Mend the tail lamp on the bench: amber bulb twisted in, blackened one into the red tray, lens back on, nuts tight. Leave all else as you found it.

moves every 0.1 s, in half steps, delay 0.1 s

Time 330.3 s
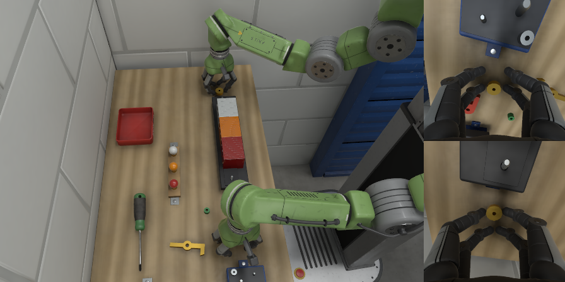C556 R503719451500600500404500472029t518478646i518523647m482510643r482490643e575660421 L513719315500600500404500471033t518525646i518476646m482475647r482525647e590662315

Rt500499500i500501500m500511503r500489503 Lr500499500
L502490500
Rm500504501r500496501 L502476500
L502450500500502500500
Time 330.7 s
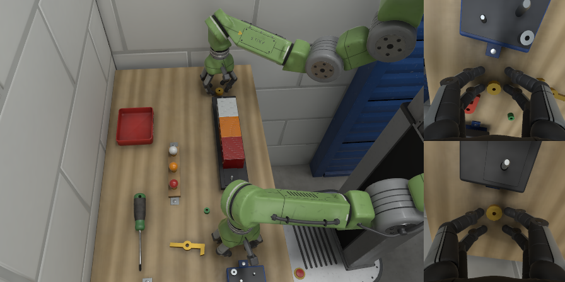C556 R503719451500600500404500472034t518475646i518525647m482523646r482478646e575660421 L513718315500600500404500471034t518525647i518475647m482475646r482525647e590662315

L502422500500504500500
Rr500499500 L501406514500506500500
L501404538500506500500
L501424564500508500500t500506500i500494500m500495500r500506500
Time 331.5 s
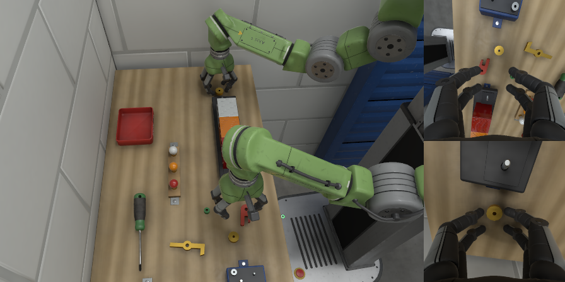C556 R504719451500600500404500472034t518475646i518525647m482525647r482475647e575660421 L512693333500600499402500479053t518535647i518466647m482466646r482534647e585653320

L500500610502508500500
L500500610502510500500
L500498610502510500500
L500498610502508500500
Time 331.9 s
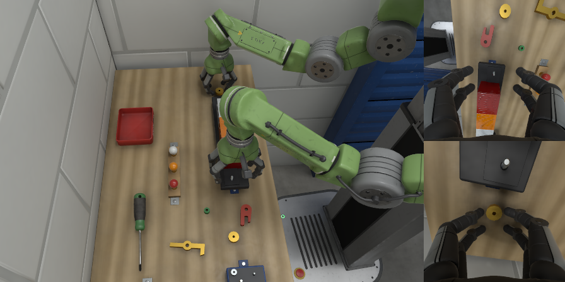C556 R503719451500600500404500472034t518475646i518525647m482525647r482475647e575660421 L512693356500600499401500485075t518546647i518454647m482455646r482546647e580653328

L498498610502506500500
L498498610502506500500
L498498610502506502500
L501514592502506502500
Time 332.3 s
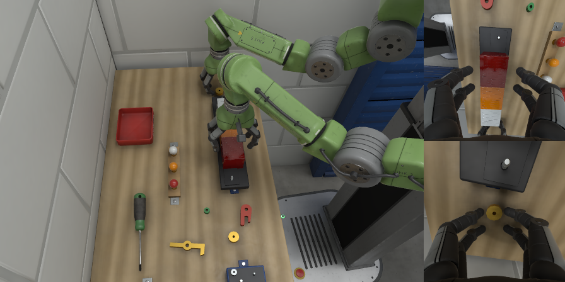C556 R503719451500600500404500472034t518475646i518525647m482525647r482475647e575660421 L511693380501600499400501490076t518546647i518454647m482454646r482546647e573650340

L502542560
L502556530
L501546508
L500528498t500494500i500505500m500506500r500495500
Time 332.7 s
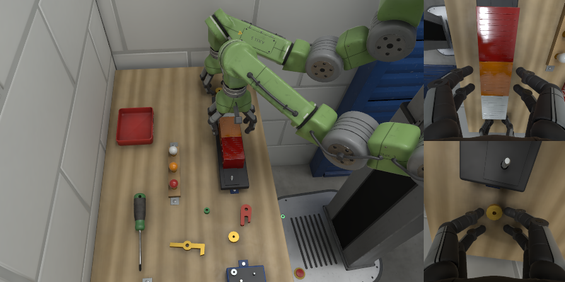C556 R503719451500600500404500472034t518475646i518525647m482525647r482475647e575660421 L511700395500600498400500493076t518546647i518454647m482454646r482546647e571650347

Lt500489500i500511500m500511500r500489500
Lt500488500i500512500m500512500r500488500
Lt500490500i500511500m500511500r500489500
Lt500495499i500508499m500508499r500492499
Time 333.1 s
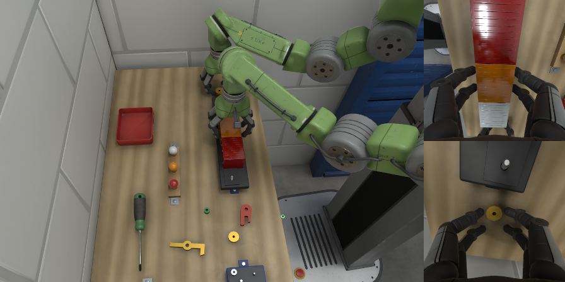C556 R503719451500600500404500472034t518475646i518525647m482525647r482475647e575660421 L511704395500600499400500493058t518537647i518462647m482463646r482538647e571651347

Lt500487497i500519496m500520496r500481496
Lt500478493i500531490m500531490r500469490
Lt500477493i500532489m500533489r500468489
Li500531490m500532490r500469490
hold
hold
L504496498
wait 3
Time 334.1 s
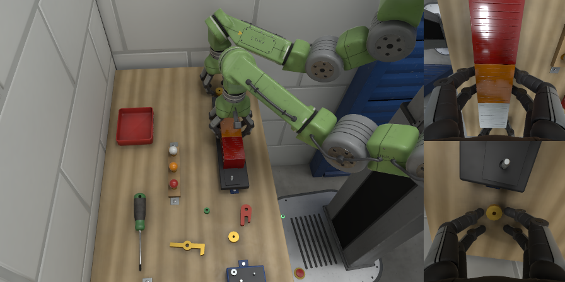C556 R503719451500600500404500472034t518475646i518525647m482525647r482475647e575660421 L511704394500600499400500493052t518534646i518466646m482466646r482534646e571651347

R504484498 L502484498
R502464498500504500500 L502468498
R502434498500510500500 L502450498
R503412492500516500500 L502438494
R502404472500522500500 L502434470
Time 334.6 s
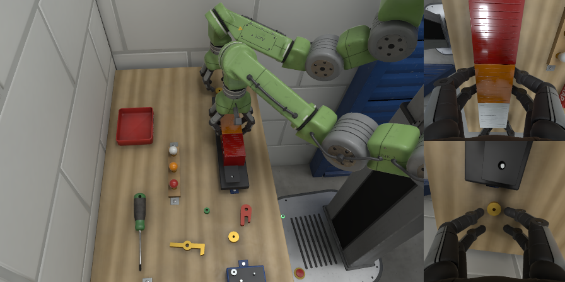C556 R503712451500600500403500475034t518475646i518525647m482525647r482475647e575658421 L511699394500600500400500493052t518534646i518466646m482466646r482534646e571650347

R498412448500524500500 L500440442
R496438417500526500500 L498462414
R497468398500528498500 L497486396
R498488388500528498500 L498498386
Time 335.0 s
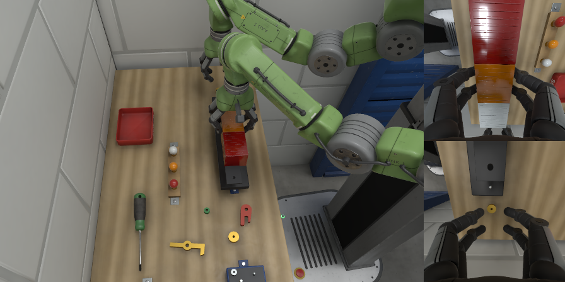C556 R503695442499600500400499491034t518475646i518525647m482525647r482475647e574654419 L511687385499600500400499493052t518534646i518466646m482466646r482534646e572647342

R498496388498528500500i500499500m500499500r500501500 L498498386
R510498390498528500500m500499500 L498500386
R524498395498526500500m500499500 L498500386
R541500403498522500500m500501500 L498500386
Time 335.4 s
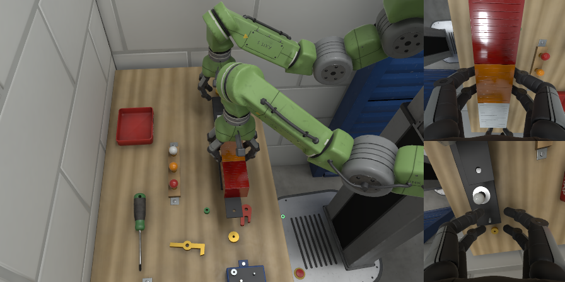C556 R503694419500600501401500512033t518475646i518524647m482524647r482476647e576655414 L510687361500600500400500493052t518534646i518466646m482466646r482534646e577649331

R548500413498518500500m500501500 L500500388
R543502437500512500500r500499500 L500500392
R529504462500506500500i500501500 L499498398
R513504485 L497498424
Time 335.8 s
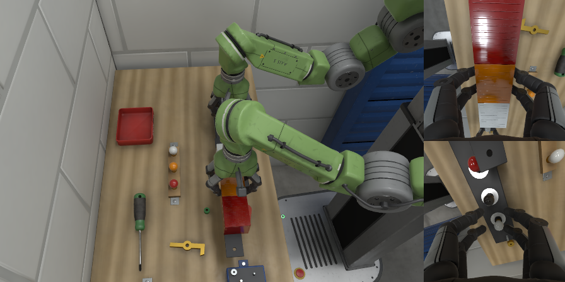C556 R511694401500600501403500525033t518475646i518524647m482525647r482476647e583658411 L509687338500600500400500493052t518534646i518466646m482466646r482534646e581649322

R504500496498502500500 L497498452
L500500476
hold
hold
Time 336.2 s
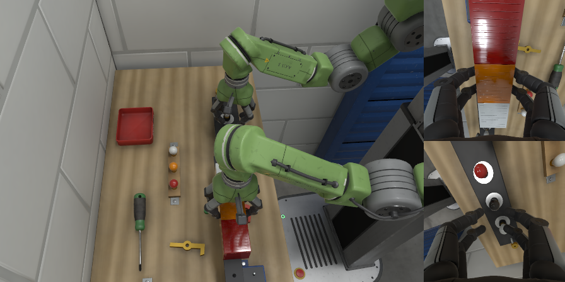C556 R512695399500600500404500526034t518475646i518525647m482525647r482475647e584658411 L508687326500600500400500493052t518534646i518466646m482466646r482534646e581649319

hold
R502500500
hold
hold
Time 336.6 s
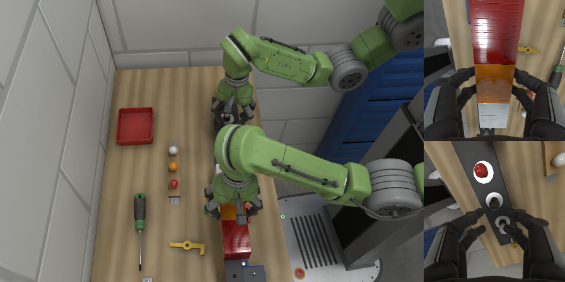C556 R512695399500600500404500526034t518475646i518525647m482525647r482475647e584658411 L509687326500600500400500493052t518534646i518466646m482466646r482534646e582649319

L502500502
hold
hold
hold
R502510500
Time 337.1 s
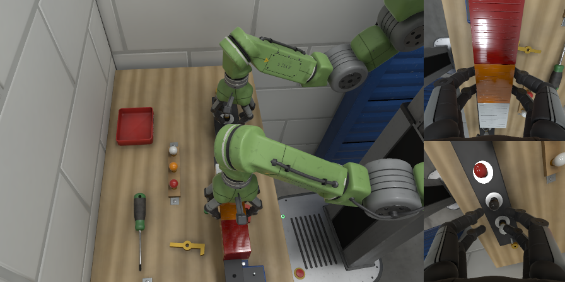C556 R512695399500600500404500526034t518475646i518525647m482525647r482475647e584658411 L508687327500600499400500493052t518534646i518466646m482466646r482534646e582649319

R502522500
R502534500e506512500
R502538498
R504534498
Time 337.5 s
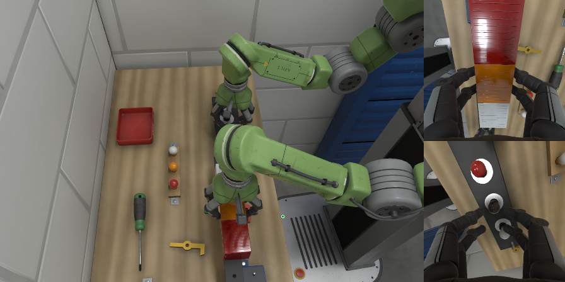C556 R512700399500600500404500526034t518475646i518525647m482525647r482475647e584660411 L508688327500600499400500493052t518534646i518466646m482466646r482534646e582649319

R502524500t500502500i500497500m500497500r500503500
Rt500508500i500491500m500492500r500508500
R502502500t500512500i500488500m500488500r500512500
Rt500512500i500488500m500488500r500512500
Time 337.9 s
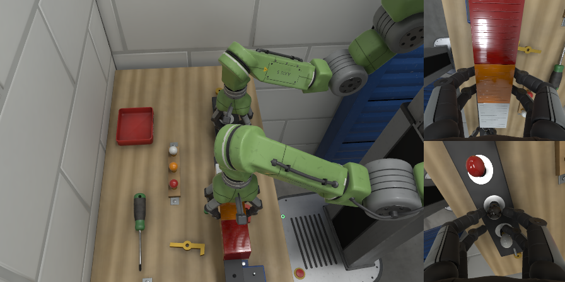C556 R512705399500600500404500526025t518480646i518520647m482521647r482479647e585663411 L508687327500600499400500493052t518534646i518466646m482466646r482534646e582649319

Rt500502499i500494498m500495498r500505498
Rt500508496i500485493m500490495r500510495
Rt500514492i500476487m500483490r500517490
R502500500t500515492i500475487m500484491r500516491
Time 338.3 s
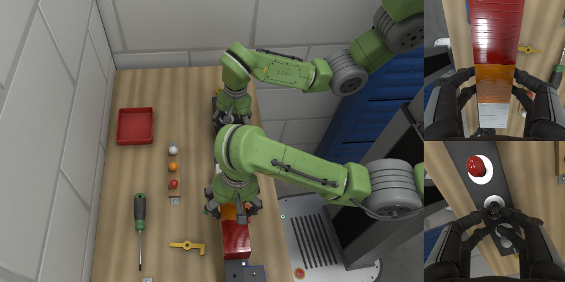C556 R512705399500600500404500526019t518483647i518518647m482509644r482491644e586663411 L508688327500600499400500493052t518534646i518466646m482466646r482534646e582649319

Rt500518492i500473488m500486493r500514493
R502496500500496500500t500518493i500474489m500487495r500513495
R500496500500476500500
R496496502500454500500
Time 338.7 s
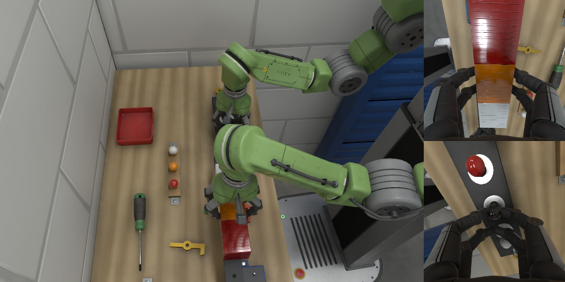C556 R512705399500600500403500524018t518483646i518517646m482505642r482494642e585663411 L508688327500600499400500493052t518534646i518466646m482466646r482534646e582649319

R492498499500434500500
R490498499500422500500
R490498497500416500500
R490498495500414500500
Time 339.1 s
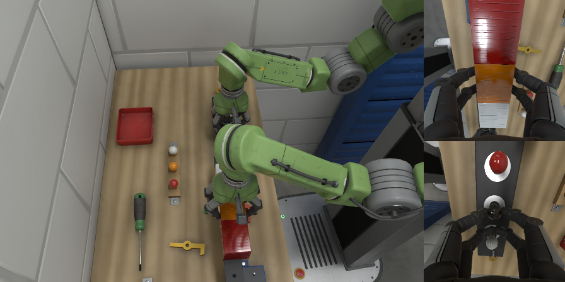C556 R510705399500600500403500476018t518484646i518517647m482505643r482495643e584661411 L508688327500600499400500493052t518534646i518466646m482466646r482534646e582649319

R492496493500412500500
R493496491500414500500
R495498490500414500500
R497498488498414500500
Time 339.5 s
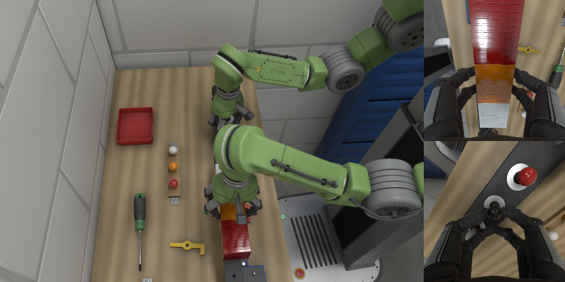C556 R507705397500600501435501424018t518484646i518517647m482505643r482495643e582659411 L508688327500600499400500493052t518534646i518466646m482466646r482534646e582649319

R499498488498412500500
R501496486500414500500
R503498488500426500500e500484498 Le498502500
R503496492500442500500
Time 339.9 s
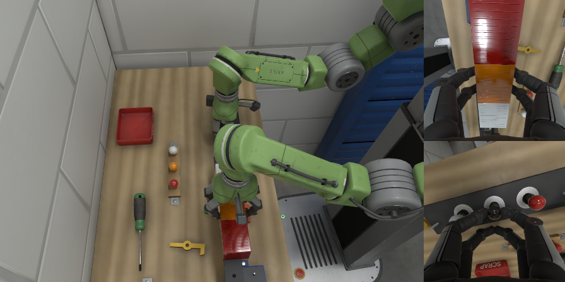C556 R507704395500600500491500400018t518484646i518517647m482505643r482495643e581657410 L508688327500600499400500493052t518534646i518466646m482466646r482534646e582649319

R502494494500466500500
R502492498500486500500
R502488500
R502488500
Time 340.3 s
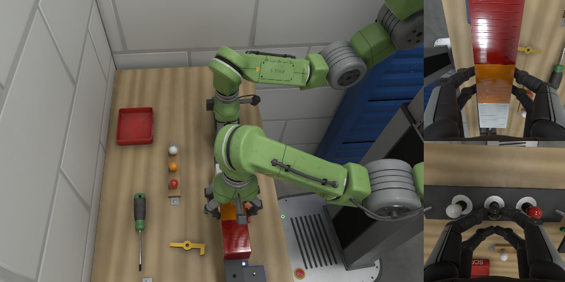C556 R507703394500600500512500401018t518484646i518517647m482505643r482495643e581655410 L508688327500600499400500493052t518534646i518466646m482466646r482534646e581649319

hold
R502496500
hold
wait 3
R502482500500500502500e498504500
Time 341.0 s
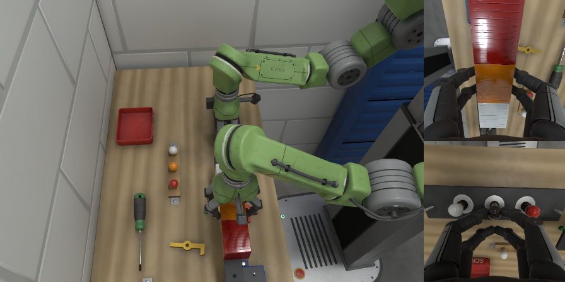C556 R507702394500600500512500401018t518484646i518517647m482505643r482495643e581654410 L508688327500600499400500493052t518534646i518466646m482466646r482534646e581649319

R500466500
R484450505500502506500
R461444509499502510500
R431460515499504516500
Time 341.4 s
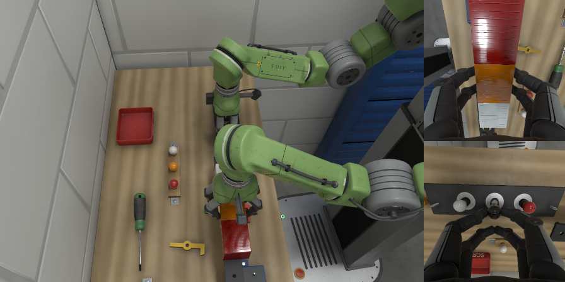C556 R505696394498600500512500401018t518484646i518517647m482505643r482495643e580653410 L508687327500600499400500493052t518534646i518466646m482466646r482534646e581649319

R408484521499504520500 L500498500
R396498525498504522500
R394500524498504522500
R396500525498504524500
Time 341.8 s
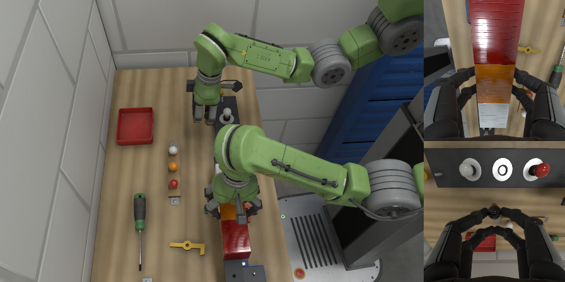C556 R487691398486599499509500400018t518484646i518517647m482505643r482495643e569653409 L508687327500600499400500493052t518534646i518466646m482466646r482534646e581649319

R398498525498506526500
R398498523498506526500
R396500523498504524500
R394504522498504522500
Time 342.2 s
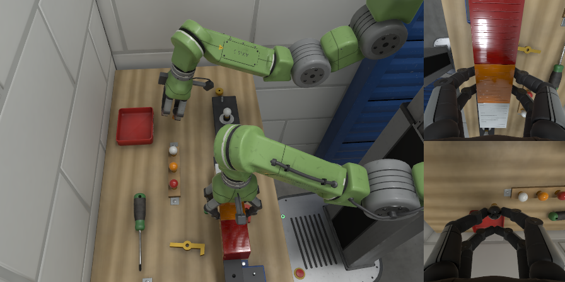C556 R465691403471596499505500400018t518484646i518517647m482505643r482495643e558653410 L508687327500600499400500493052t518534646i518466646m482466646r482534646e581649319

R396508523499504520500
R405524517499502514500
R417540510499502510500
R442540504
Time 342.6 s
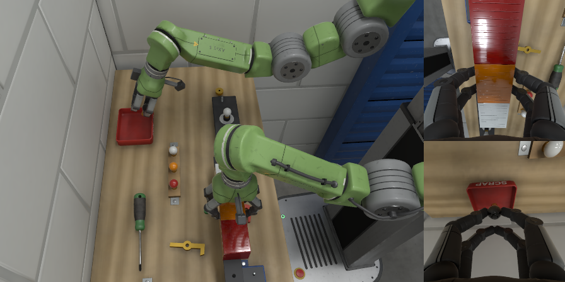C556 R443694408460592499503500400018t518484646i518517647m482505643r482495643e545649411 L508687327500600499400500493052t518534646i518466646m482466646r482534646e581649319

R468530500
R488516499
hold
Lt500479495m500532489
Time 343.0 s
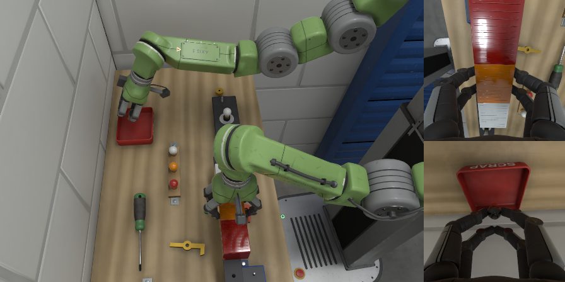C556 R434701408458591499503500400018t518484646i518517647m482505643r482495643e538645411 L508688327500600499400500493052t518534646i518466646m482466646r482534646e582649319

hold
R502500498
R500510498
R500520498
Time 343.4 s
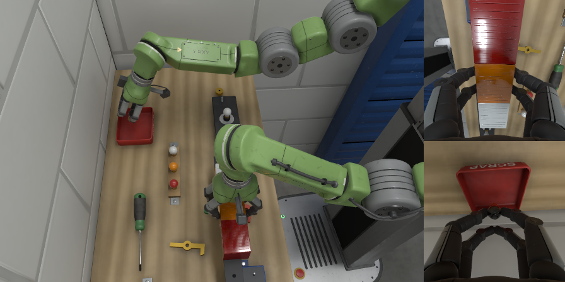C556 R434701408458591499503500400018t518484646i518517647m482505643r482495643e538646411 L508687327500600499400500493052t518534646i518466646m482466646r482534646e581649319

R502532498
R502536500
R502532500
R504526500
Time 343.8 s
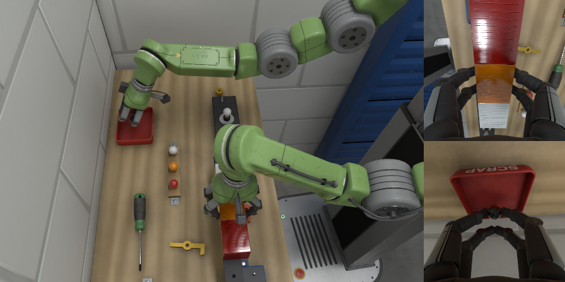C556 R434707408458591499503500400018t518484646i518517647m482505643r482495643e538646411 L508688327500600499400500493052t518534646i518466646m482466646r482534646e581649319

R504520500
R506516500
R508514499
R514520499
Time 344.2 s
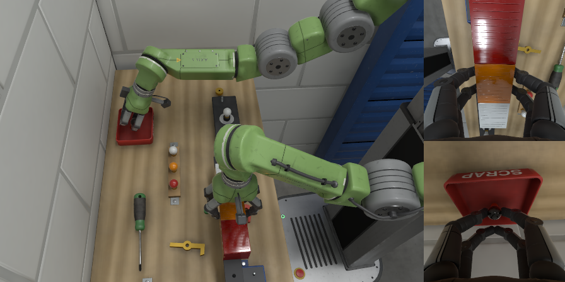C556 R434711408457590499503500400017t518484646i518517647m482505643r482495643e538647411 L508687327500600499400500493052t518534646i518466646m482466646r482534646e581649319

R514526499
R510522501i500475488m500486493r500514493
R506508500
Rt500511496i500483493m500489495r500511495
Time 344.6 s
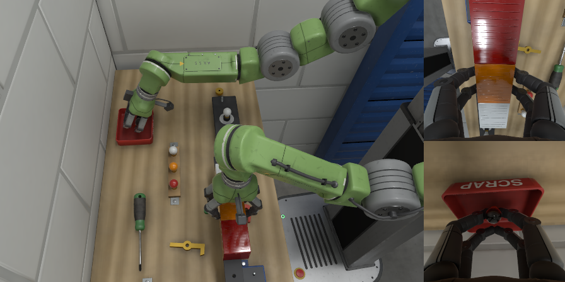C556 R436715408457590499503500400009t518487645i518512645m482505643r482495643e539648411 L508688327500600499400500493052t518534646i518466646m482466646r482534646e581649319

Rt500504499i500494499m500496499r500504499
Rt500499500i500501501m500501500r500499500
Ri500502501m500501500r500499500
Rt500498500i500502500m500502500r500498500
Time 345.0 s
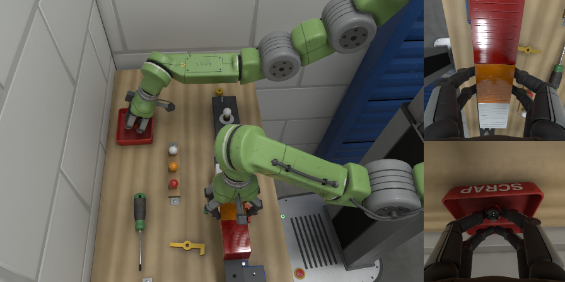C556 R436716408458591499503500400011t518486646i518512645m482506644r482494644e539649411 L508687327500600499400500493052t518534646i518466646m482466646r482534646e581649319

Rt500498500i500502500m500502500r500498500
Rt500494500i500506500m500508501r500492501
Rt500492500i500509500m500513502r500487502
Rm500513502r500487502
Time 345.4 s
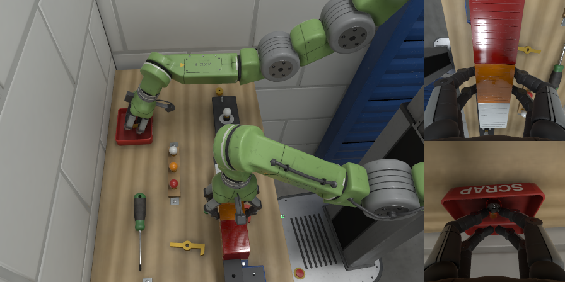C556 R436716408458591499503500400017t518483646i518516646m482509644r482491644e540649411 L508688327500600499400500493052t518534646i518466646m482466646r482534646e581649319

R504496500t500496501i500506501m500510502r500490502
hold
Rm500503501r500497501
hold
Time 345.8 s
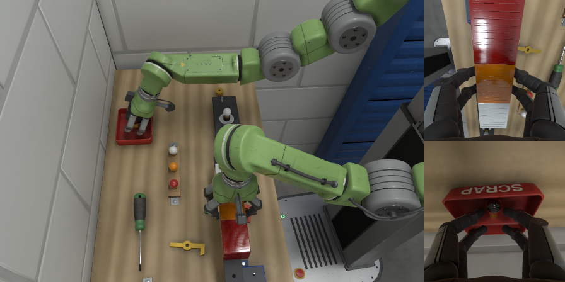C556 R436716408458591499503500400032t518476646i518524646m482522646r482478646e540649411 L508687327500600499400500493052t518534646i518466646m482466646r482534646e581649319

Rm500501500r500499500
Rm500501500r500499500
R504488500
R506474500
R510450497
R519424489
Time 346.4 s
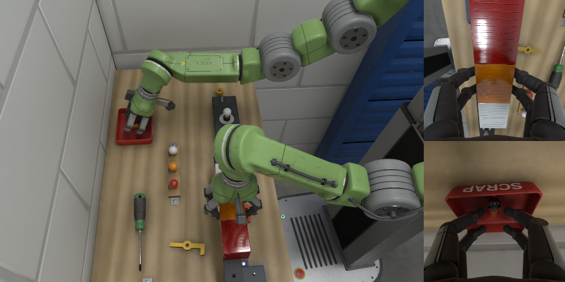C556 R437713408458591499503500400033t518476647i518524647m482524647r482476646e541649412 L508688327500600499400500493052t518534646i518466646m482466646r482534646e581649319

R532422468500498494500
R548444439501498484500
R560470418502496474500
R563486408502496468500
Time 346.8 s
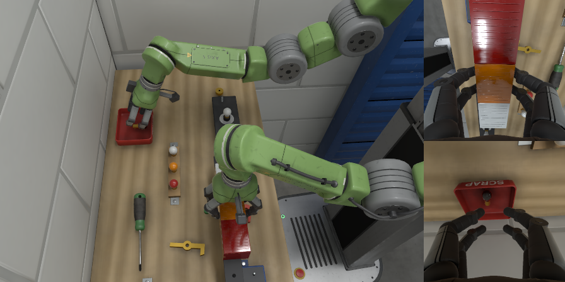C556 R443700402461592498504500400033t518476647i518524647m482524647r482476646e544649409 L508687327500600499400500493052t518534646i518466646m482466646r482534646e581649319

R563496406503496464500
R561498404503496462500
R561500406503494464500
R561502410502494470500
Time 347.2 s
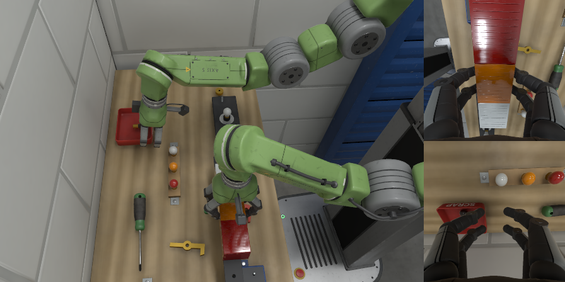C556 R456699383484599499506500400033t518476647i518524647m482524647r482476646e541644401 L508688327500600499400500493052t518534646i518466646m482466646r482534646e581649319

R551512431502498478500
R531522462
R513524485498500496500
hold
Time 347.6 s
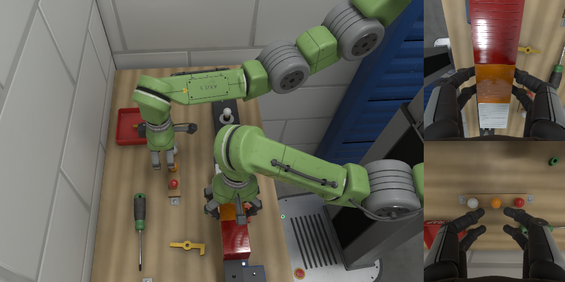C556 R465701369499600501509501400033t518476647i518524647m482524647r482476646e539641394 L508687326500600500400500493052t518534646i518466646m482466646r482534646e581649319

hold
hold
R504498500
R504504500
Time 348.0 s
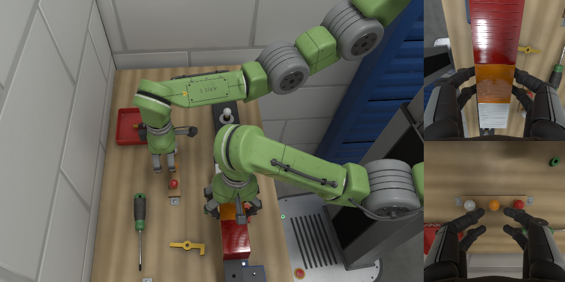C556 R465703369500600500509500400033t518476647i518524647m482524647r482476646e539641394 L508688327500600499400500493052t518534646i518466646m482466646r482534646e581649319

R502516500
R502528500
R502538502
R502538500
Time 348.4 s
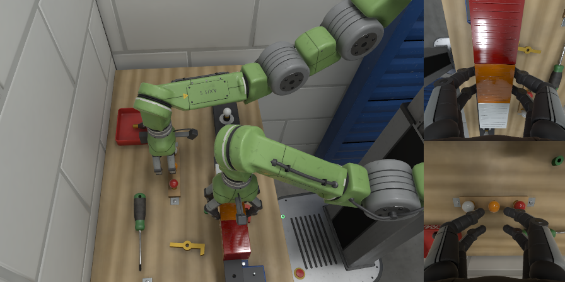C556 R466707368500600500509500400033t518476647i518524647m482524647r482476646e539642394 L508687326500600500400500493052t518534646i518466646m482466646r482534646e581649319

R502530500
R502518500t500506500i500494500m500495500r500505500
Rt500511500i500488500m500489500r500511500
Rt500512500i500488500m500488500r500512500
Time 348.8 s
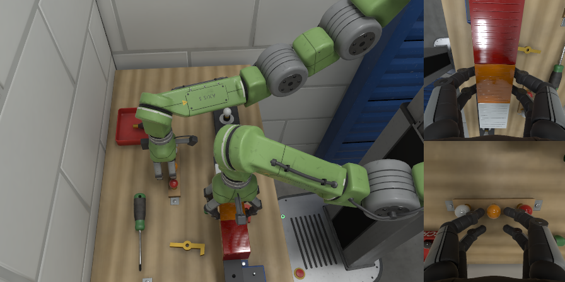C556 R465713368500600500509500400031t518477647i518524647m482524647r482476646e539643394 L508688327500600499400500493052t518534646i518466646m482466646r482534646e581649319

Rt500502499i500497499m500498499r500502499
Rt500506496i500489494m500493496r500507496
Rt500512493i500479489m500486492r500514492
Rt500517493i500476489m500481491r500519491
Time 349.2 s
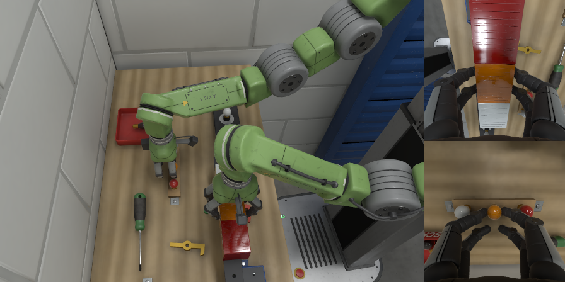C556 R466714369500600500509500400021t518482647i518519647m482515645r482485645e539643394 L508687327500600500400500493052t518534646i518466646m482466646r482534646e581649319

R502498500
Rt500518493i500477491
R502490500m500490496r500510496
R502478500i500476490
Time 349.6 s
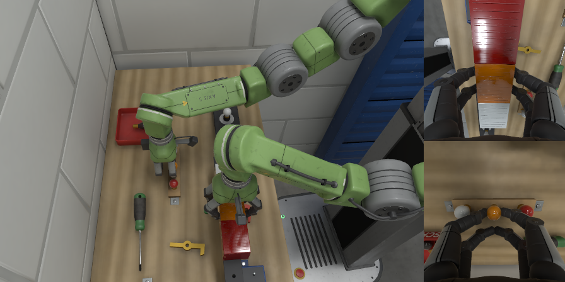C556 R465714368500600500509500400018t518483646i518517646m482506641r482494641e539643394 L508688327500600500400500493052t518534646i518466646m482466646r482534646e581649319

R502462500
R504446502
R514432507
R533428520500498500500
